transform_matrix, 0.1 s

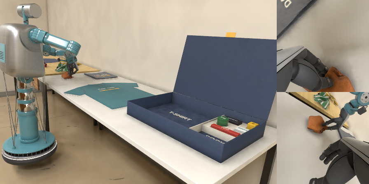R 356 -160 98, 0 0 -100, 68 73 0, 49, tips 15 15 124, 21 79 125, 4 78 125. L 492 64 49, -66 7 -74, -74 8 67, 3, tips 16 -32 126, 22 -50 125, 8 -49 126. Base. Camera -680 -1990 506, 71 65 -27, 68 -73 5
right matrix: -0.731 0.682 -0.003 0.356 0.682 0.731 -0.002 -0.160 0.001 -0.004 -1.000 0.098; gripper: 0.049; thumb: 0.015 0.015 0.124; index: 0.021 0.079 0.125; middle: 0.004 0.078 0.125
left matrix: -0.104 -0.740 -0.665 0.492 -0.995 0.077 0.070 0.064 -0.001 0.669 -0.744 0.049; gripper: 0.003; thumb: 0.016 -0.032 0.126; index: 0.022 -0.050 0.125; middle: 0.008 -0.049 0.126
base: 0.000 0.000 0.000

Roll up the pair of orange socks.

right matrix: -0.731 0.682 -0.003 0.356 0.682 0.731 -0.003 -0.160 0.000 -0.004 -1.000 0.098
left matrix: -0.078 -0.741 -0.667 0.491 -0.997 0.058 0.053 0.068 -0.001 0.669 -0.744 0.056; gripper: 0.000; thumb: 0.018 -0.065 0.113; index: 0.019 -0.033 0.117; middle: 0.005 -0.038 0.120
